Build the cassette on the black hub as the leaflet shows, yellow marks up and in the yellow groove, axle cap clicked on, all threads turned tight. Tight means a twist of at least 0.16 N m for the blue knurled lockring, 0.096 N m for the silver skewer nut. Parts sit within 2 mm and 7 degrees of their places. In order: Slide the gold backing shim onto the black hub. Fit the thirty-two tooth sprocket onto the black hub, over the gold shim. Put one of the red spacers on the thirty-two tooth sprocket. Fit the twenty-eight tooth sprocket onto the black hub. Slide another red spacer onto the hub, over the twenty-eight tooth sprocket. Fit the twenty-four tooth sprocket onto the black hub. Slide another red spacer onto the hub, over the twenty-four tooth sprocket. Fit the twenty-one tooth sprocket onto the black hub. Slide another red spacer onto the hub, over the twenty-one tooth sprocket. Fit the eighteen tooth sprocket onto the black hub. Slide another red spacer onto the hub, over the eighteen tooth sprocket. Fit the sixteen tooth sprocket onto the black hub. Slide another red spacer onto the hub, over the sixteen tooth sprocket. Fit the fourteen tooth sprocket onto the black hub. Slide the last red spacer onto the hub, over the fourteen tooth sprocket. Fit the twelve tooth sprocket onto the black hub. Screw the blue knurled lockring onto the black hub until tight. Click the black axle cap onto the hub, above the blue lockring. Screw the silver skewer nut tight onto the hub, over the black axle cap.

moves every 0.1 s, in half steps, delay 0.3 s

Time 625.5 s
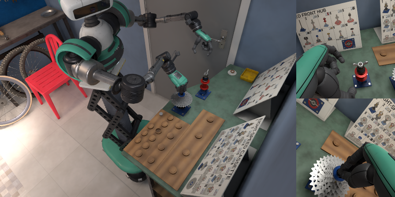C548 R527709448501600500574499433000t514544623i522545624m504544621r490542557l478542551e471641391 L562683495481591462412501547040t515491617i515415618m506457575r491460566l479461560e488665576

Rt503516493i499493497m499499499r500499502l501499502
Rt503518493m500498499
R502526498t504519492i499492497
R504522499t503520492i498493497m500497499
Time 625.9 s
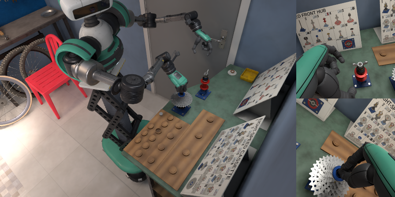C548 R527709448502600500574499433000t514543623i521546624m506544621r490543556l478542551e471642391 L561683494481591462412501547040t515491617i515415618m506457575r491460566l479461560e488665576

R504516501t503522491i497493497m499496498
R506508501t503523490
R504504501t503523489i496492496m499495497
R504500499t504524488i496491495
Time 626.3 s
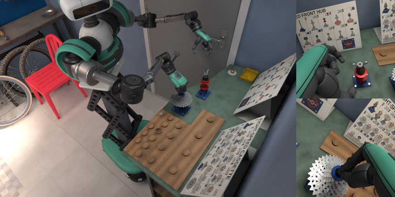C548 R526709447501600500574499433000t515542623i524543623m506544622r490542558l479541553e471642391 L561683494481591462412501547040t515491617i515415618m506457575r491460566l479461560e488665576

R505496497t504525488m500494496r500501499l500500499
Rt504526487i495489495
Ri495486493m499492495
Rt504527486
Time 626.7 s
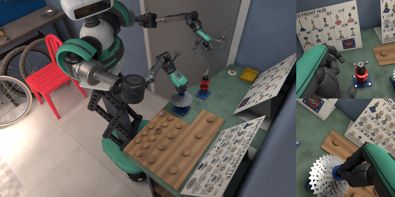C548 R527709448500600500574500433000t515544623i524544624m505544622r490542558l479541553e471642391 L562683495481591462412501547040t515491617i515415618m506457575r491460566l479461560e488665576

Rt504527485m499491495r500500499
Rt504528485
Rt502517491i496494497m499498498r500499501l500500501
Rt500496499i499508501m501512502r500499504l501498503
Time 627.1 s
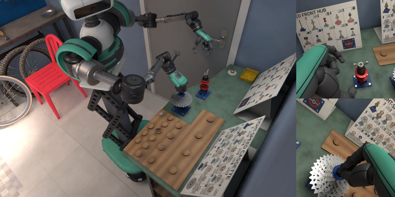C548 R526709448500600501574500433000t515545623i524546624m506545622r490543557l478541552e471642390 L562683495481591462412501547040t515491617i515415618m506457575r491460566l479461560e488665576

Rt500480502i501520502m501522504r500498508l500499504
Rt500479502i500523501m501520503
Rt500483502m501519503r500499505l500500502
Rl501500502
